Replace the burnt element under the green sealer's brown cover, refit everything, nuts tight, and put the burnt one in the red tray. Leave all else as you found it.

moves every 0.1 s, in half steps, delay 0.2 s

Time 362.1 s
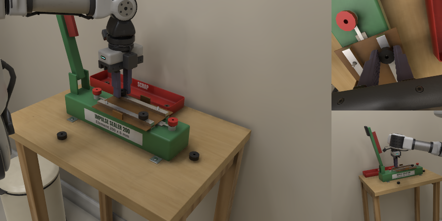C529 R478598447501600500569499572023e401532397

R500500500500598500500
R500500500500602500500
R500500500500602500500
R500500500500602500500
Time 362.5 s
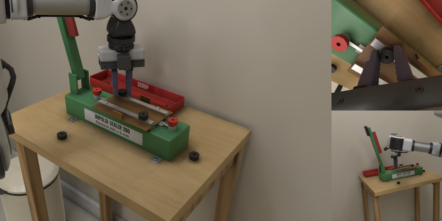C529 R478598447501600500598499521023e401535398

R500500500500602500500
R500500500500602500500
R500500500500602500500
R500500500500602500500
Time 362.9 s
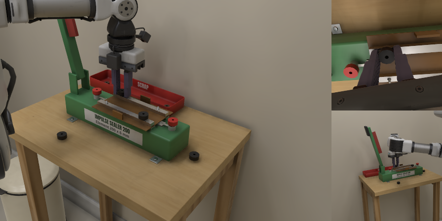C529 R478598447501600500589500455023e400538398

R500500500500602500500
R500500500500602500500
R500500500500602500500e498518501
R500500500500602500500
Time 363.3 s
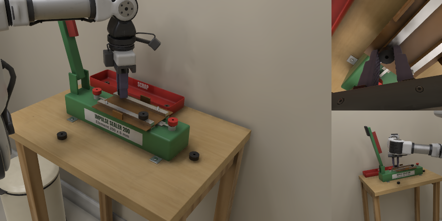C529 R478598447500600501524500403023e400540398

R500500500500602500500
R500500500499602498500
R500500500499602498500
R500500500500602500500
